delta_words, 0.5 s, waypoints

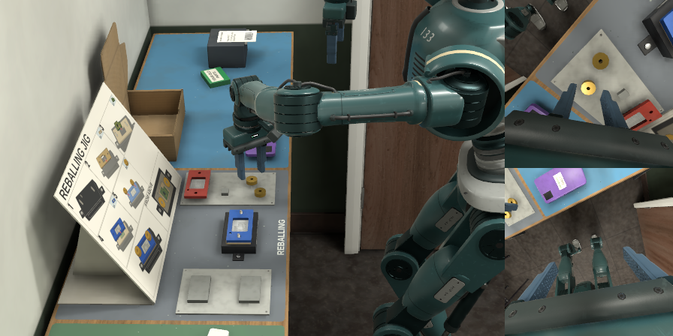R 163 824 1691, 0 100 0, 23 0 97, 110. L -44 1034 1497, 0 100 0, -86 0 -51, 42. Base. Camera 1929, -2 57 82, 100 4 0

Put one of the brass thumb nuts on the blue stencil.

L down 14 away 2 tipaway 0 close 8 B500500500
